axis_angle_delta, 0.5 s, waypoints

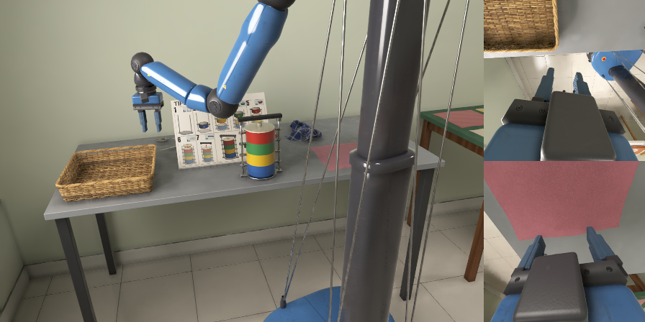R 380 -425 62, 0 0 -100, 97 -24 0, 84. L 474 500 266, 0 0 -100, -46 -89 0, 40. Base. Camera -838 740 715, 83 -37 -42, -42 -91 -4

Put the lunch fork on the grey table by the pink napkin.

right position: -2.1 1.4 10.1; rotation: -0.02 0.99 -0.12 0.1; gripper: 3.5
left position: 0.0 0.0 0.0
base: 0.0 0.0 0.0
